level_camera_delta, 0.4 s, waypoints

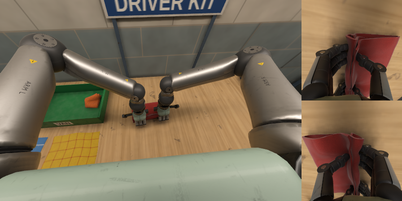R 72 632 318, -1 100 10, 19 10 -98, 15, tips 0 -14 141, 23 17 145, 0 19 145, -23 18 145. L -71 631 285, -3 99 11, -18 -11 98, 16, tips 0 15 142, 23 -16 145, 0 -19 145, -23 -18 145. Base. Head -5 55. Camera 652, 0 82 57, 100 0 0

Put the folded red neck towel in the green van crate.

R500502504503500500485t500506499i500495499m500494499r500495499 L499502506502500500484t500492498i500504499m500506499r500505499 B500500500
